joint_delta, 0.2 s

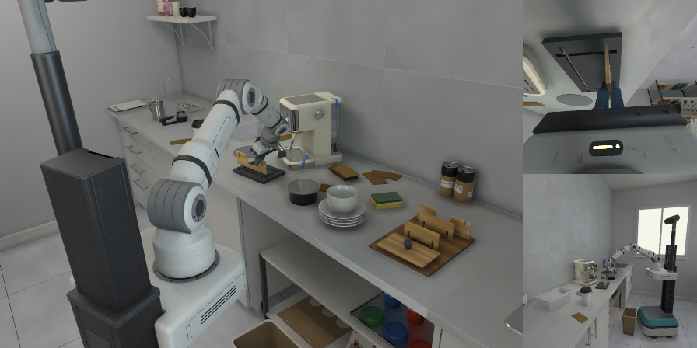R joints -13 61 65 42 46 -93, 762 272 77, 13 53 -84, -98 21 -2, 4. Torso joints 520. Base. Camera -544 -682 758, 74 53 -41, 56 -83 -6

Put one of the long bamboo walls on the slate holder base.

R501507493503505500496 B500500500
